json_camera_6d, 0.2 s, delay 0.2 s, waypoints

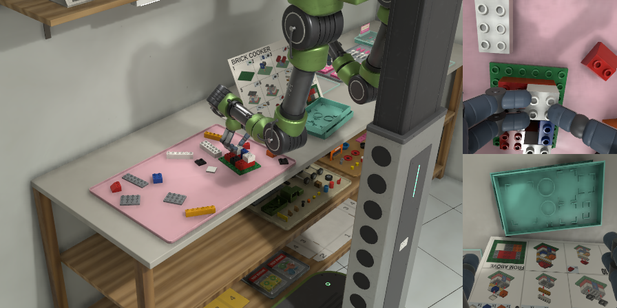R 340 -331 2499, -1 85 53, -61 42 -68, 126, tips 0 -75 146, 12 74 147, -12 74 147. L 22 -22 2316, 0 84 55, 81 -33 49, 15, tips 0 16 128, 12 -16 130, -12 -16 130. Base. Camera 2034, 1 -85 -53
{"right": {"position": [0.340, -0.331, 2.499], "rotation": [0.793, 0.330, -0.512, -0.609, 0.415, -0.676], "gripper": 0.126, "thumb": [0.000, -0.075, 0.146], "index": [0.012, 0.074, 0.147], "middle": [-0.012, 0.074, 0.147]}, "left": {"position": [0.022, -0.022, 2.316], "rotation": [-0.593, -0.443, 0.673, 0.806, -0.327, 0.494], "gripper": 0.015, "thumb": [0.000, 0.016, 0.128], "index": [0.012, -0.016, 0.130], "middle": [-0.012, -0.016, 0.130]}, "base": [0.000, 0.000, 0.000]}

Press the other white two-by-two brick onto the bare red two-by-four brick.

{"right": {"position": [0.339, -0.331, 2.500], "rotation": [0.794, 0.334, -0.508, -0.608, 0.413, -0.678], "gripper": 0.126, "thumb": [0.000, -0.075, 0.146], "index": [0.012, 0.074, 0.147], "middle": [-0.012, 0.074, 0.147]}, "left": {"position": [0.020, -0.022, 2.315], "rotation": [-0.592, -0.440, 0.676, 0.806, -0.322, 0.496], "gripper": 0.000, "thumb": [0.000, 0.014, 0.127], "index": [0.012, -0.014, 0.129], "middle": [-0.012, -0.014, 0.129]}, "base": [0.000, 0.000, 0.000]}
